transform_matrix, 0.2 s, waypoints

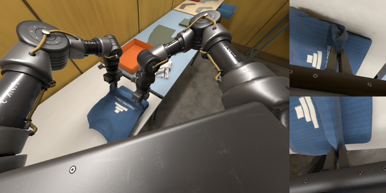R 384 -52 939, -13 23 -97, 61 -75 -26, 7. L 547 82 940, -19 17 -97, 61 -75 -26, 7. Base. Head -15 60. Camera 115 -17 1491, 48 -13 -87, -26 -97 0
right matrix: 0.783 0.609 -0.126 0.384 0.620 -0.751 0.226 -0.052 0.043 -0.255 -0.966 0.939; gripper: 0.007
left matrix: 0.767 0.612 -0.192 0.547 0.640 -0.749 0.172 0.082 -0.039 -0.255 -0.966 0.940; gripper: 0.007
base: 0.000 0.000 0.000
head: -0.263 1.048

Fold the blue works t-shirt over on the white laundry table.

right matrix: 0.781 0.604 -0.162 0.369 0.624 -0.741 0.247 -0.035 0.029 -0.294 -0.955 0.964; gripper: 0.005
left matrix: 0.769 0.605 -0.208 0.533 0.639 -0.741 0.209 0.100 -0.028 -0.293 -0.956 0.965; gripper: 0.004
